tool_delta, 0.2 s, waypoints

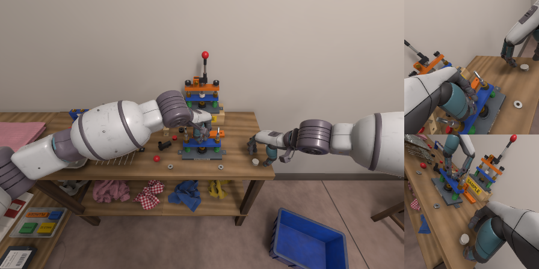R 237 572 426, -1 100 3, -50 -3 86, 51, tips 21 22 154, 34 94 154, 9 95 155. L -2 517 481, 1 100 2, -50 3 -87, 4, tips 21 -44 152, 34 -68 155, 9 -70 155. Base. Head 0 46. Camera 619, 0 72 69, 100 0 0

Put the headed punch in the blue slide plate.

R500500500500500500501t500500500i500499500m500500500 L500500506500500500496t501491498i498505498m499504498 B500500500
